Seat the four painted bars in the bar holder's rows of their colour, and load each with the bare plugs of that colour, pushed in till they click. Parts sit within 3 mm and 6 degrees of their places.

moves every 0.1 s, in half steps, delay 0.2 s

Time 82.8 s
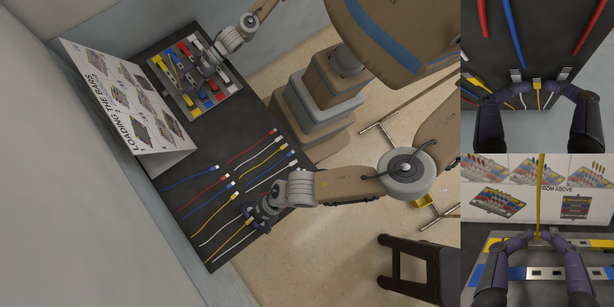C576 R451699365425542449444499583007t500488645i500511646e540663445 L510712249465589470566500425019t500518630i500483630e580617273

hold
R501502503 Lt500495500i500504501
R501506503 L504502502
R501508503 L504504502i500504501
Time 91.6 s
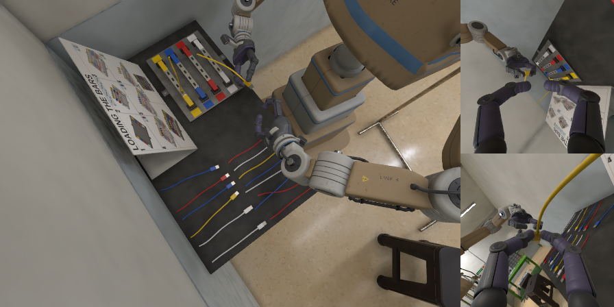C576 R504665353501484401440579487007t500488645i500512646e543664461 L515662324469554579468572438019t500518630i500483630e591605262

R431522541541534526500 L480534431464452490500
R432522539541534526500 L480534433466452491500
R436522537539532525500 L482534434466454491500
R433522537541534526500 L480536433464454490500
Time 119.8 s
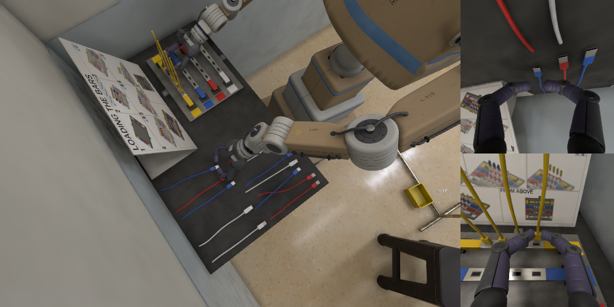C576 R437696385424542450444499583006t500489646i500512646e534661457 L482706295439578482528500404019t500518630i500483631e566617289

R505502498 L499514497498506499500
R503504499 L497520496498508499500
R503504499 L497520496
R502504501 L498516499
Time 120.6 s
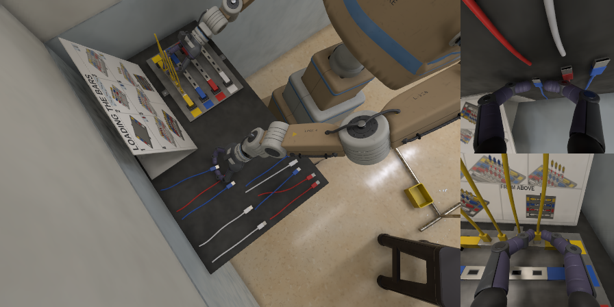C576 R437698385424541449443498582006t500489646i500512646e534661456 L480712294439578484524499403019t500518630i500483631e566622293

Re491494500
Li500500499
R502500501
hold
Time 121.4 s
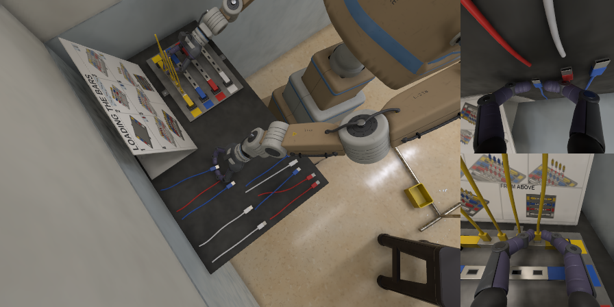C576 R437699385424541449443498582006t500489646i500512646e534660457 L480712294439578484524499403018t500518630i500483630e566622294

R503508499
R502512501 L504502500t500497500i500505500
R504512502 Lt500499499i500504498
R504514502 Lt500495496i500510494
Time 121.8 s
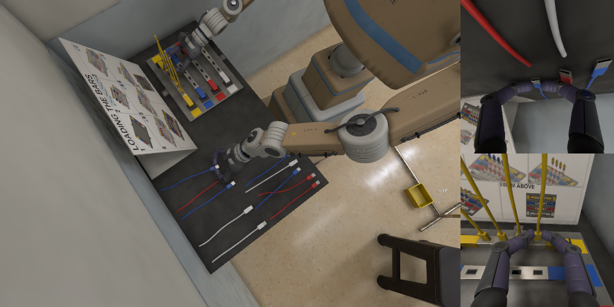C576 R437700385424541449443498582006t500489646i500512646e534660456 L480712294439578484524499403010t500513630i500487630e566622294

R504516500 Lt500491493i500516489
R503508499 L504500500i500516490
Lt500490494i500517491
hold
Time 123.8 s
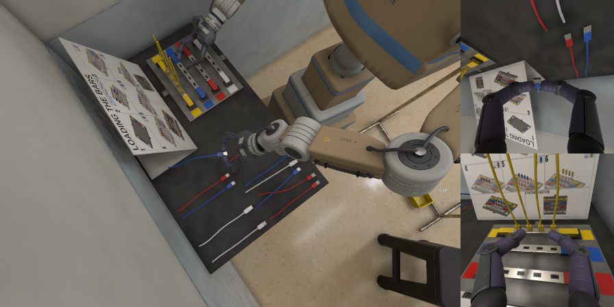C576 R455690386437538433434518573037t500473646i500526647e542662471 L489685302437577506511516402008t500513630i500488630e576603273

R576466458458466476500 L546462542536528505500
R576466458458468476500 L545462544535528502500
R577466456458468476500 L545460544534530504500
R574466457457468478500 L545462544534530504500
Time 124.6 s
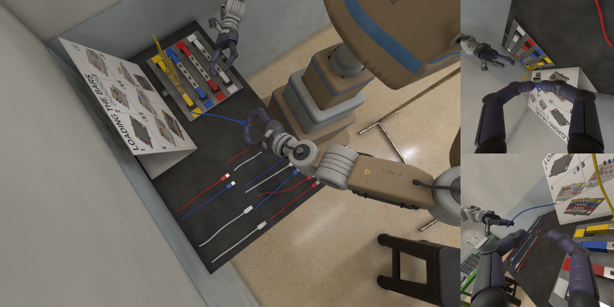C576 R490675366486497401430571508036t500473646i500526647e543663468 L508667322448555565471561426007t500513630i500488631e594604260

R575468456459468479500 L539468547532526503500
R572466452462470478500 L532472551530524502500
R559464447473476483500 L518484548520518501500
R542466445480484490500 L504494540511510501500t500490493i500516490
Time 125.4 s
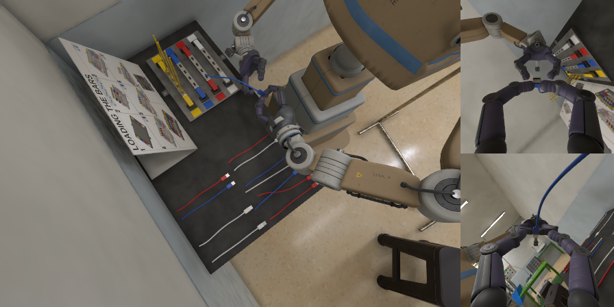C576 R513662346511457411454578457036t500473646i500526647e540663447 L517659339467530589454578457008t500513630i500488631e593611262

hold
hold
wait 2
R500498504
hold
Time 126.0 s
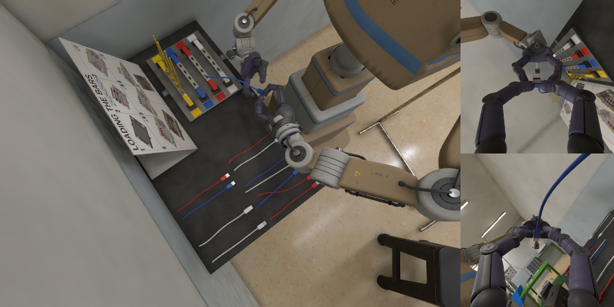C576 R514661345511456411455578457036t500473646i500526647e540663447 L517660340466530589454578457008t500513630i500488631e593611262

hold
hold
R504494493498492504500t500505500i500495500
R505492487497486505500
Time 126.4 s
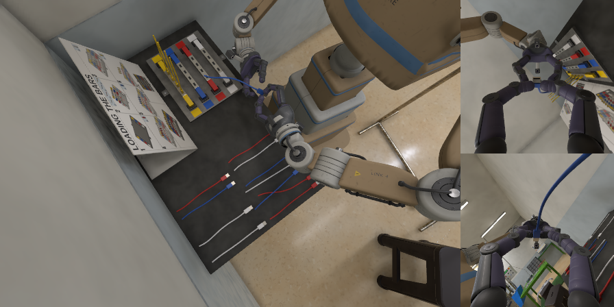C576 R513661345511457411455578457036t500473646i500526647e540663447 L517660340466530589454578457008t500513630i500488631e593611262

R503490486497486505500t500505500i500495500
R503492490498488504500t500505500i500495500
Rt500505500i500495500
Rt500505500i500495500
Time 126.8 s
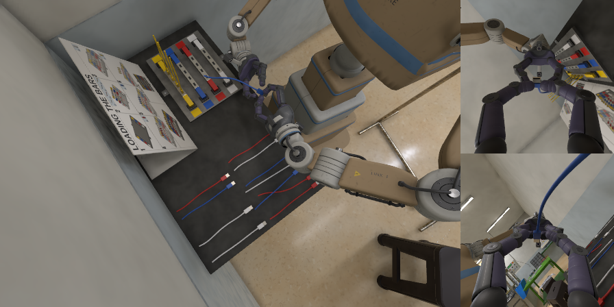C576 R514660343520455413456576452026t500479646i500521647e534660444 L517660339466530589454578457008t500513630i500488631e593611262

R504496502t500505500i500495500
Rt500505500i500495500
Rt500505500i500495500
Rt500500499i500495500
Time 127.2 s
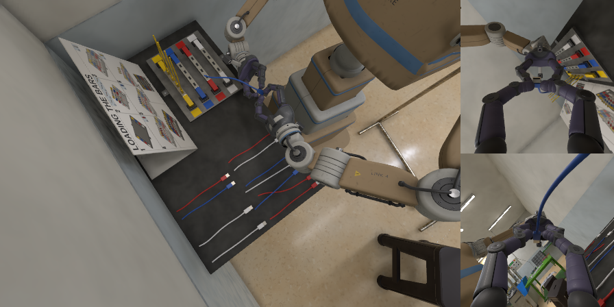C576 R514660342521455413457575451013t500485646i500515647e531658442 L517660340466530589454578457008t500513630i500488631e593611262

Rt500501499i500498499
Rt500511495i500485493
Rt500521490i500472484
Rt500527486i500465478
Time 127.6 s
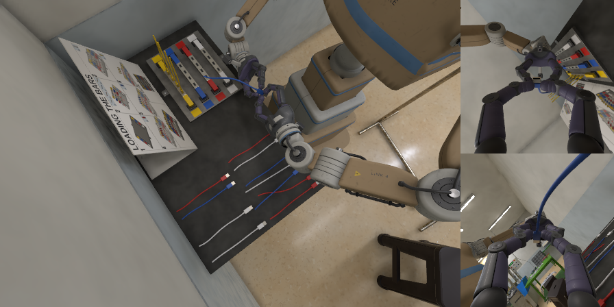C576 R514660342521455413457575451011t500485646i500513647e531658442 L517660340466530589454578457008t500513630i500488631e593611262

hold
Lt500496498i500506497
Lt500499499i500502499
Rt500524487 Lt500501500i500499500
Lt500504500i500496500
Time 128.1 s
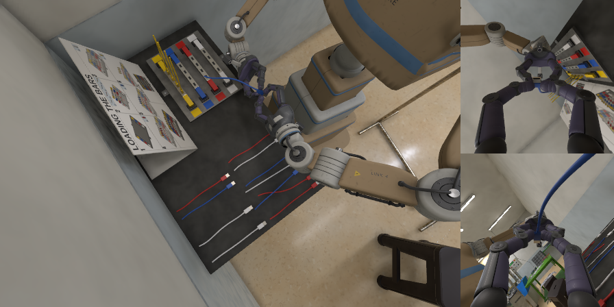C576 R514660342521455413457575451007t500488645i500512646e531658442 L517660340466530589454578457008t500513630i500488631e593611262

Lt500505500i500494500
hold
hold
hold
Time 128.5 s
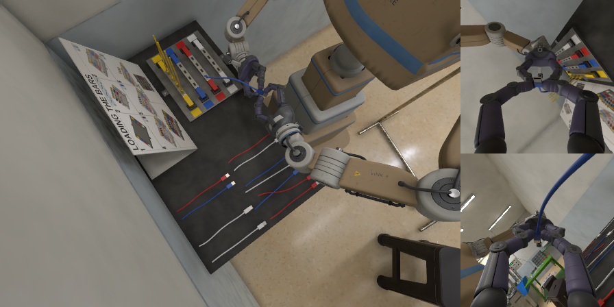C576 R514660342521455413457575451007t500488645i500512646e531658442 L517660340466530589454578457017t500517630i500484631e593611262

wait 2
R502498505
R500502513 L504496497
R493508526502502501500 L506494488498498499500
R481516537510508507500 L509492471496496498500
R470520545520518513500 L505496455490490497500e519476485
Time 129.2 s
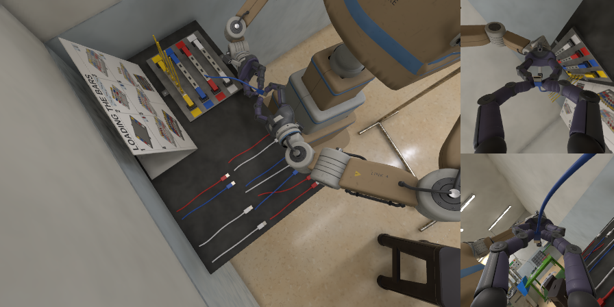C576 R514660343521455413457575451007t500488645i500512646e531658442 L517659339466530589454578457019t500518630i500483631e593611262

R462520543529526517500 L495512445480478492500e519468485
R455520540536530521500 L482526439471466487500
R452518536537532524500e529508560 L476532438467460485500
R449520537539536525500e529506558 L474534437464458483500
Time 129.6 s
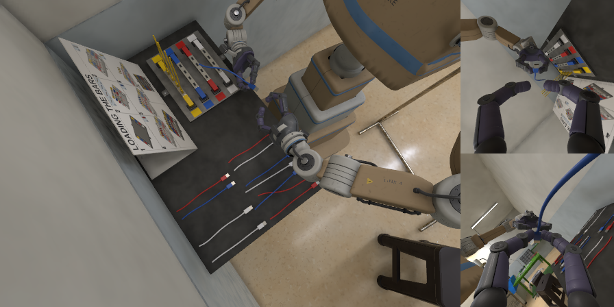C576 R508665351514469406446577467007t500488645i500512646e536662454 L517660330460538583461575447019t500518630i500483631e597607259

R450518535537536524500 L475532440464460483500
R453518534538536522500 L473534439464460486500
R453518534540534523500 L473536439464460486500
R451520533540536523500 L473536439463458485500
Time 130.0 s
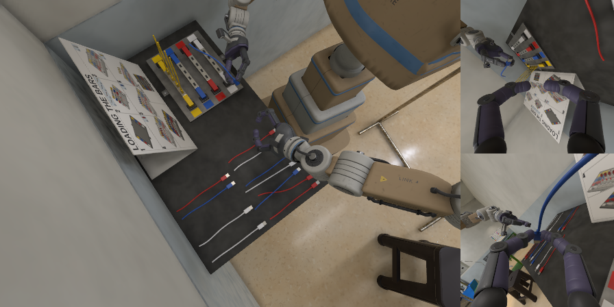C576 R497670358493497400429570503007t500488645i500512646e542663466 L512668316445560558488562423019t500518630i500482631e599601258

R452520531539536525500 L472534441464458483500
R452520531539536525500 L472534441464458483500
R453520530540534523500 L472536441463458485500
R453520530540534523500 L470538441463458485500
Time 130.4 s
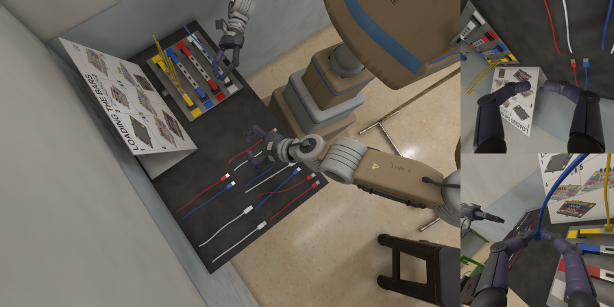C576 R485676365467522408424551540007t500489645i500512646e547664470 L505677302440577523518541411019t500518630i500482631e592599261

R456520529537534524500 L470542444465460484500e417506569
R458522525535534523500 L473548448469464486500
R460528520533530519500 L480560460473472491500
R463536515528524515500 L489570474481480493500
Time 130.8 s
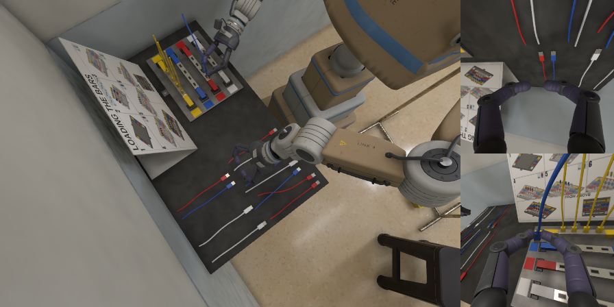C576 R474680371442537428430523568007t500489645i500512646e551666467 L499686288448584486547515413019t500518630i500482631e577599272

R467548503519518512500 L495568488491488495500
R472554492511510508500e488498462 L499556497496494498500
R480546490e483496471 L502540501
R490530493e488498480 L503522504
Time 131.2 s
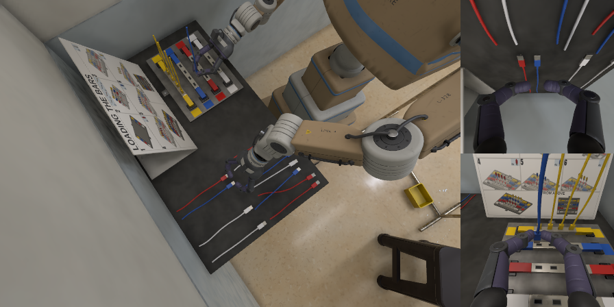C576 R465690375426542448443501582007t500488645i500512646e553667456 L496701280457584468561500421019t500518630i500482631e567610285

R497512496e493500487 L504508502
Re495500493
hold
hold
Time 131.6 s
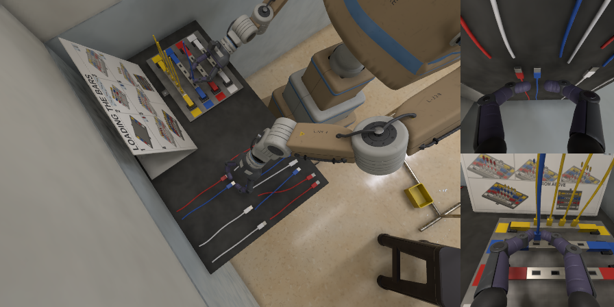C576 R462696374425542449443499582007t500488645i500512646e552667454 L496706280457584467561500421019t500518630i500482631e567613286

hold
hold
R501498498500502500500
hold
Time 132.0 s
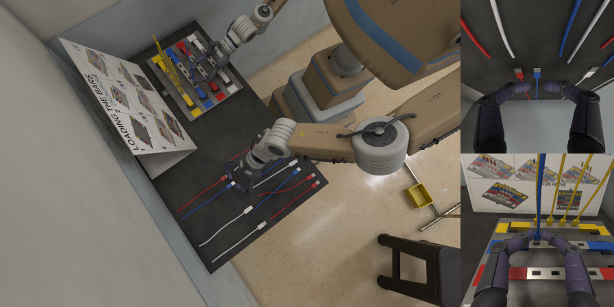C576 R462696374425542449443499582007t500488645i500512646e552667454 L496706280457584467561500421019t500518630i500482631e567613286

hold
hold
L502498501
R503498504500498500500 L502502501499502502500
R503498504499496502500 L500506500499504502500
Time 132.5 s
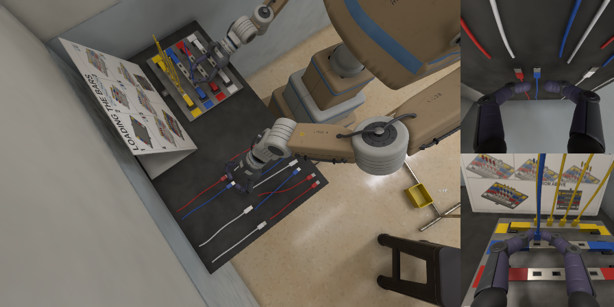C576 R462696373424542450444499583007t500488645i500512646e552667453 L496706280457584467561500421019t500518630i500482631e567613286

R503500504 L498512499498506499500
R502504501 L498518499498506499500
R502506501 L498520499
R502504501 L501516498
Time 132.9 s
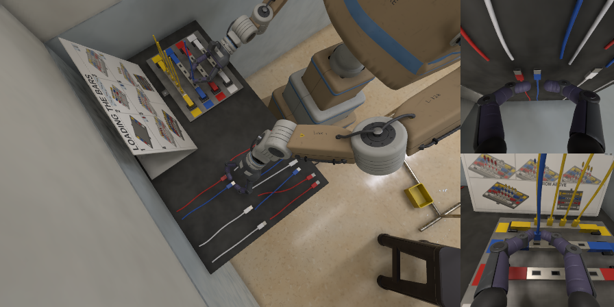C576 R462697374425541448443499582007t500488645i500512646e552667455 L495708280456584467559499419019t500518630i500482631e567615287

R502506501 L503510499
R502506501 L502506501
hold
hold
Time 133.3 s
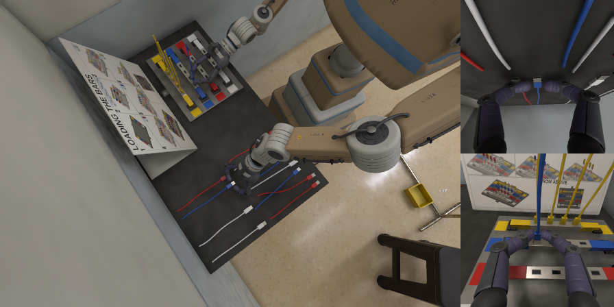C576 R462698374425541448443499582007t500488645i500512646e552667454 L495712280456584468558499418019t500518630i500483631e567617289

hold
R502504501 L503500499t500494500i500504501
R502508501 L503502499
R502510501 Lt500494500i500504501
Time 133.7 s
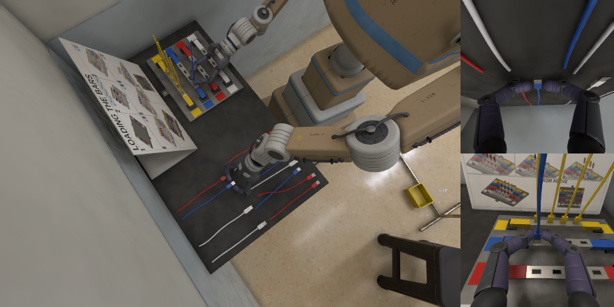C576 R462699374425541448443499582007t500489645i500512646e552667454 L495712280455584468558500418018t500518630i500483630e567617289

R502510501 Lt500496500i500504501
R502512501 Lt500500499i500502499
R502514501 Lt500499498i500505498
Lt500497498i500506497
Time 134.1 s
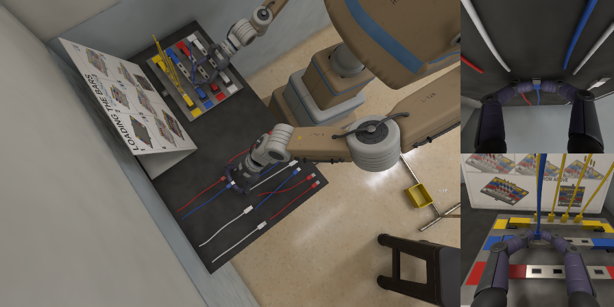C576 R462700374425541448443499582007t500489645i500512646e552667454 L495712280455583468558500418009t500512631i500487631e567618289

hold
hold
Rt500523488i500466480
R502500501t500511495i500482492 L502494501
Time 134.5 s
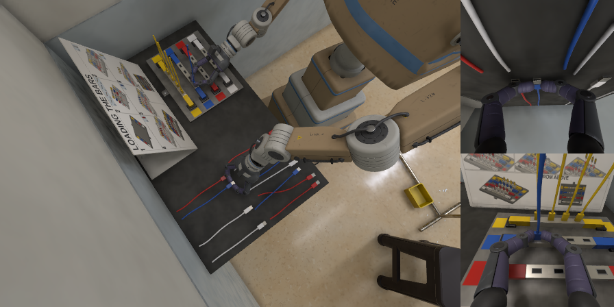C576 R462701374425541448443499582007t500489645i500512646e552667453 L495712280455584468558500418008t500513630i500488630e567618289

R502494501t500499500i500500501 L502484501
Rt500498500i500502500 L504466502
R504492502t500496500i500504500 L505448503t500496498i500506498e499460484
R511486508t500488500i500512499 L507432504t500496497i500507497
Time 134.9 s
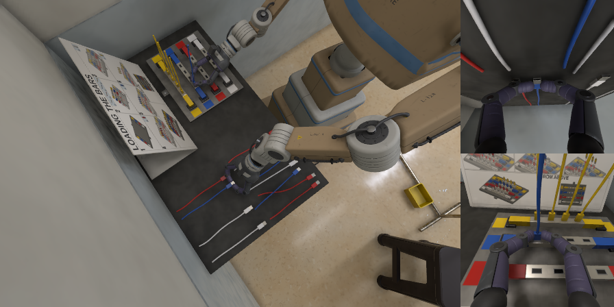C576 R462701374425541448443499582008t500487645i500513646e552667453 L495711280455584468558500418008t500512630i500488630e567617288

R519478515498500499500t500487500i500514500 L508422506503502499500t500495497i500508496
R535470523496498498500t500491500i500510500e517504536 L512420515508510502500i500509495
R550462526495496497500i500504500e524502549 L516422526514516503500t500494497i500510495
R554458512484488492500 L523434539521524507500t500493496i500510494
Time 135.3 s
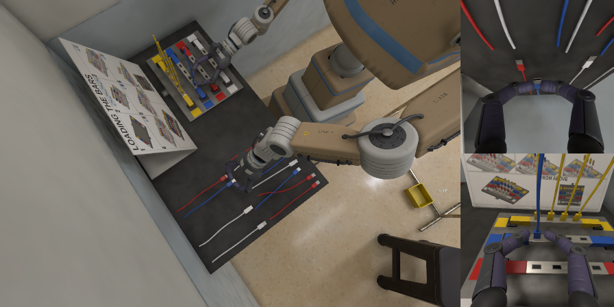C576 R465698375425542448443500582033t500475646i500524646e555668458 L496696281455584470557501418008t500512630i500488631e569604280

R551460493470478484500 L526448550528532508500i500511494
R547464479463472481500 L528458555531536509500t500492495i500512493
R545466474460470477500 L527462557532538508500t500491495i500513493
R545466474460468477500 L527462557534538509500e554496461
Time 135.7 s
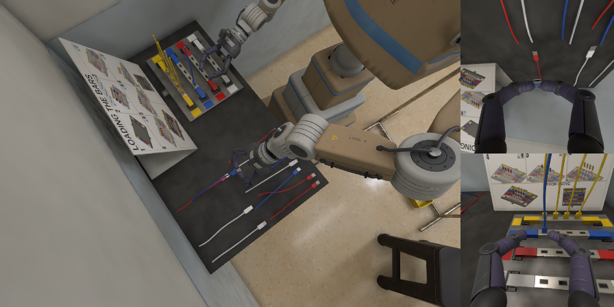C576 R475691377433539438436512576036t500474646i500526646e557667467 L500685288448584488543514411007t500512630i500488630e577598271

R547468475460466477500 L527462557533538510500t500490494i500514492e545498469
R548468473458466476500 L529460558533538510500i500515491
R546468472458468476500 L527462557533538510500t500490493i500516490
R546466472458468476500 L525460556533538510500
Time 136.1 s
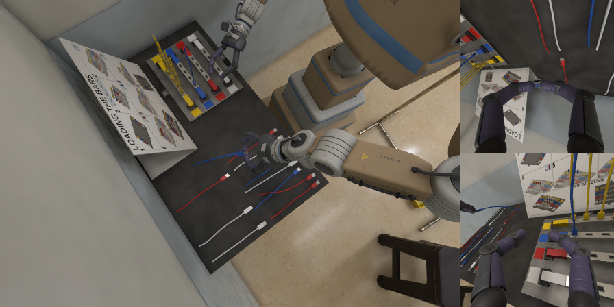C576 R486684370457526414426545550036t500474646i500526646e553664474 L505677302444579525515539409007t500512631i500488631e591596262

R545468474460468477500 L525464556533538510500t500489492i500517489
R544466471457468478500 L526464559533540510500t500488492i500518488
R545468469459468479500 L526464559533538510500
R545468469460468477500 L526464559533538510500
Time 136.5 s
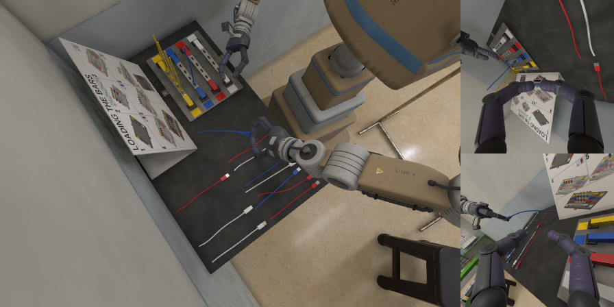C576 R495677365477507403427565522036t500474646i500526646e550664473 L510670313449568552492556418007t500512631i500488631e595598259

R547466470460468477500 L524462558533538510500
R547466470459470479500 L522466561531536509500
R544466467461470480500 L520472562529534509500
R538464457469476482500 L511484557521524507500
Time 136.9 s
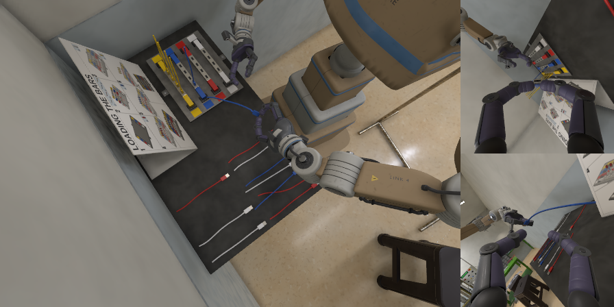C576 R505670358498480402438578486036t500474646i500526646e545664465 L515662326462550578467571438007t500512631i500488631e595602260

R529464449479484489500 L503498547512512504500
R521470455489490494500 L499502533t500491494i500514492
R510480472 L499502520t500494496i500509495
R505490487
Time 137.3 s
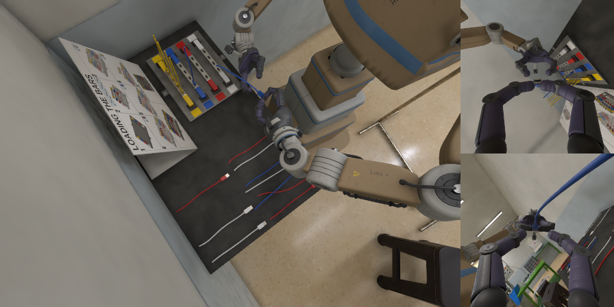C576 R512663349510458410453578458036t500474646i500526646e540663452 L518659337475536590455578456007t500512631i500488631e589607263

hold
hold
hold
hold
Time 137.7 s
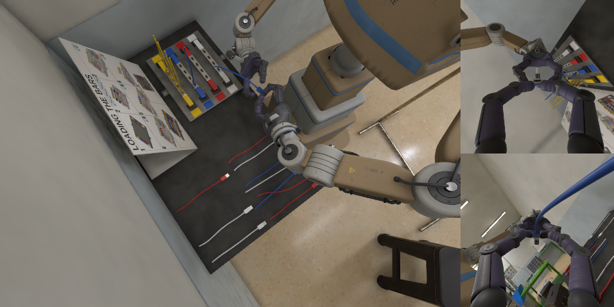C576 R514661345512457411455578457036t500474646i500526646e539663448 L517660340475535590454578457007t500512631i500488631e588608264

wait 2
R502498505
hold
R501496503
hold
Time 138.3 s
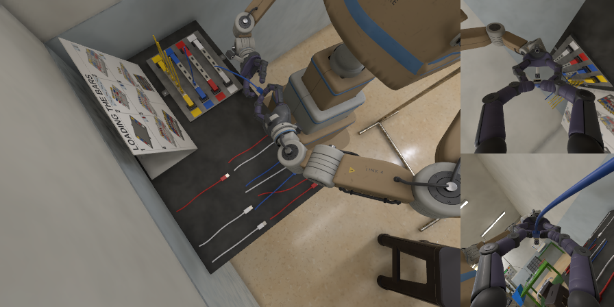C576 R514661345512457410455578457036t500474646i500526646e539663449 L517660340475535590454578457007t500512631i500488631e588608264

R502496501
R504496500496506498500
R505496498496512495500
R509494496493520492500
R510494494490526488500
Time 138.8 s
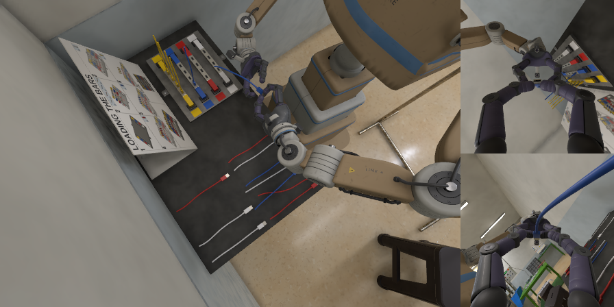C576 R514661345509456411454578457036t500474646i500526646e540663448 L517660340475535590454578457007t500512631i500488631e588608264

R510494494492524489500
R506496497495516493500
R503496499497508496500
hold
